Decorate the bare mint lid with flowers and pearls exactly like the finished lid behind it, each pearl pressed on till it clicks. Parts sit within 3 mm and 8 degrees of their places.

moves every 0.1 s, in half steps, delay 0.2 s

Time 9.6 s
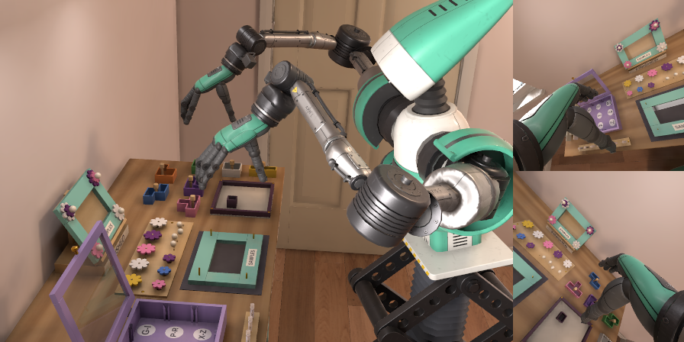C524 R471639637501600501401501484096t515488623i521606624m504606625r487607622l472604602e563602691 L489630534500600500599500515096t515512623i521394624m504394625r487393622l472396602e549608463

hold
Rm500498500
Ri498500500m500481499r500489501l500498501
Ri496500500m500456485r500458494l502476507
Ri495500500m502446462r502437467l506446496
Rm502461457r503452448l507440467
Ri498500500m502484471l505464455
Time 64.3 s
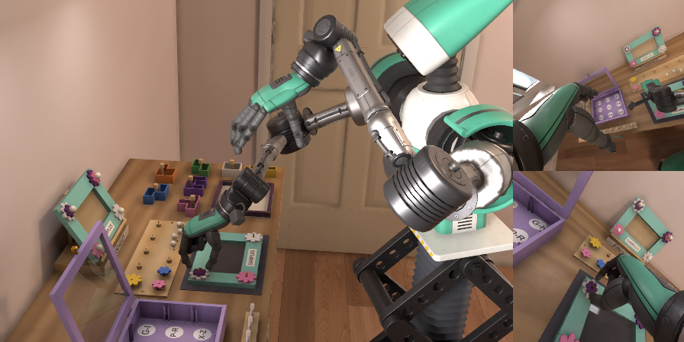C524 R471695557497600500400497506017t515525624i516569625m507545563r490542556l478541551e521646638 L506608524500600500599500515096t515512623i521394624m504394625r487393622l472396602e561598456

R443488470500474500500m500500506l500499503e484478478
R432496465500470500500r500499505l500500503
R430502465500468500500r500500502l500500502
R441510469498468502500m500500501r500500502
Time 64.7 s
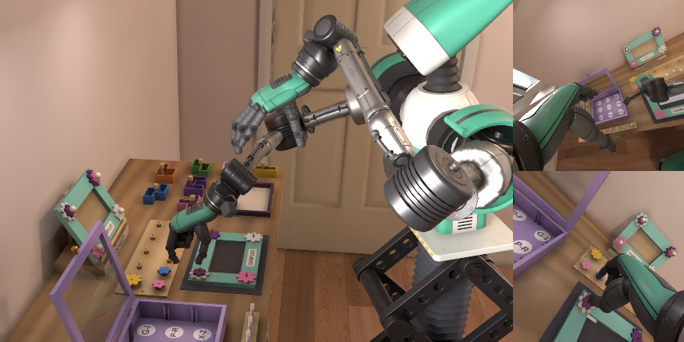C524 R463691553497600500400497493019t515523624i515571625m507543572r490540563l478540556e519642635 L506608524499600500599501515096t515512623i521394624m504394625r487393622l472396602e561598456

R458518477498470502500l501500501
R476520489500478502500l501500501
R491516496500486502500
R500510500l500499501
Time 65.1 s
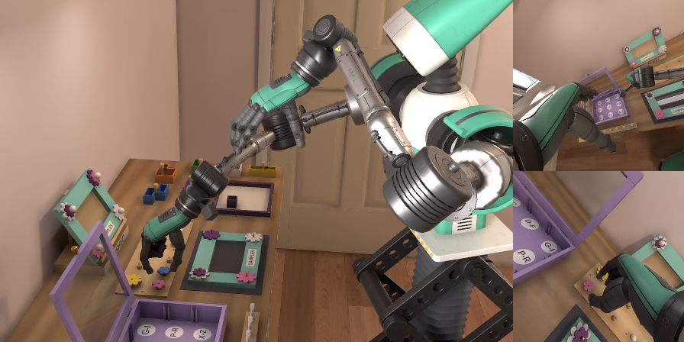C524 R451693546498600500404498471020t515523624i515572625m507543573r490540565l478540558e517640629 L506608524499600500599501515096t515512623i521394624m504394625r487393622l472396602e561598457

hold
hold
R500500500
hold
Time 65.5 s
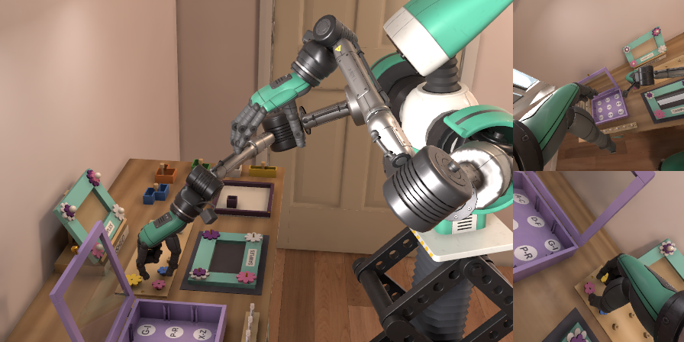C524 R450695546497600500406497465020t515523624i515572625m507543574r490540566l479539559e518641628 L506608524499600500599501515096t515512623i521394624m504394625r487393622l472396602e561598457

hold
R500514498
R503528496500498498500
R502528498
R500516500t500502501i500499501
Rt500507501i500493501
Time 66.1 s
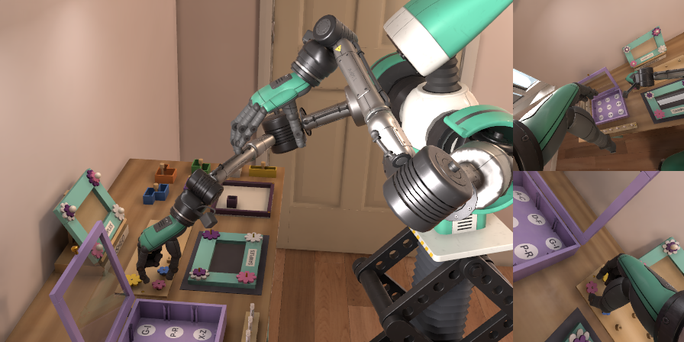C524 R450698546498600500406498465020t515523624i515572625m507543574r490540566l478539560e518642627 L506608524499600500599501515096t515512623i521394624m504394625r487393622l472396602e561598457

R500504500t500508500i500491500
Rt501506499i501493499l501500499
Rt501511497i502490497m500500498r500500497l501501498
Rt501517495i502485495m500500497l501500497
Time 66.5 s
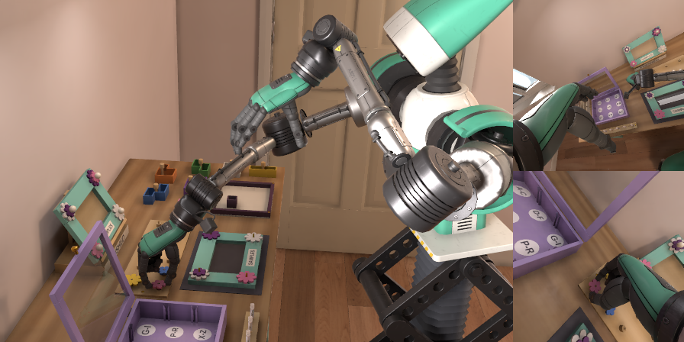C524 R450700546498600500407498465014t515526625i515568626m507543574r490540566l478539560e518643627 L506608524500600500599500515096t515512623i521394624m504394625r487393622l472396602e561598457

Rt501514496i501488496m500500497r500500497l501500497
Rt501508498i501494498m500500497r500500497
Rt501507498i501495499m500500497r500500497l500500498
Rm500500497r500500497l500500498
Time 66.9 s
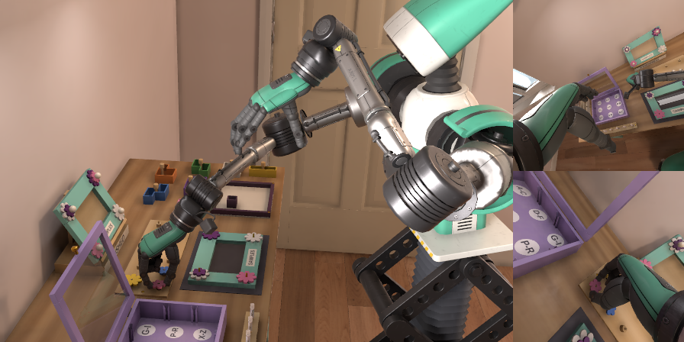C524 R450701545498600500407498465010t515529624i515564625m507544571r490540563l479539557e518643627 L506608524500600500599500515096t515512623i521394624m504394625r487393622l472396602e561598457

Rm500500497l500501498
R500496500m500500497r500501498
R500482500
R502466502t500507499m500501498l500501499
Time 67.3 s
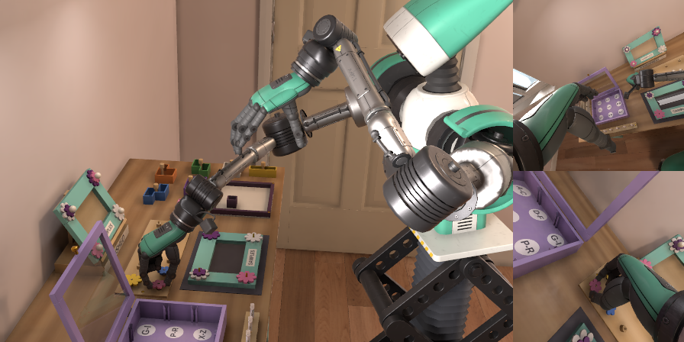C524 R450700545498600500407498465011t515528624i515565625m507544567r490540560l479540554e518643627 L506608524499600500599501515096t515512623i521394624m504394625r487393622l472396602e561598457

R505458513498504502500e493482521
R512458529500506500500r499501499
R527470557500512500500i501493498
R538484584500518500500t501507498r500501499
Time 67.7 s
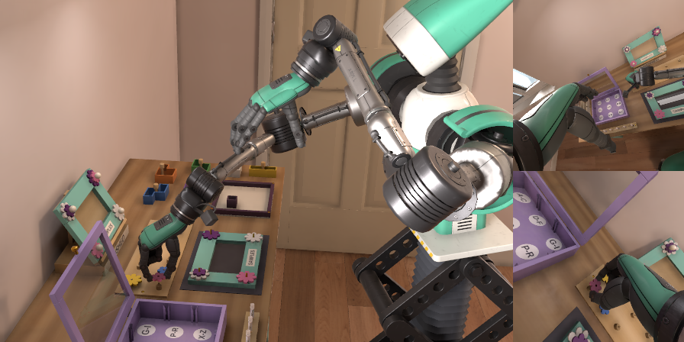C524 R450695546497600499406497466011t515529624i515565625m507544564r490541558l479541553e518641629 L506608524500600500599500515096t515512623i521394624m504394625r487393622l472396602e561598457

R544494601500520500500t501509498i501492498r500501499l500500499
R546498604500520498500t501511497i501490497m500500499l500501499e531498594
R548500604500520498500t501512497i501489497r500501499e536492591
R548502604500520498500t501514496i502487496r500501499e543490589
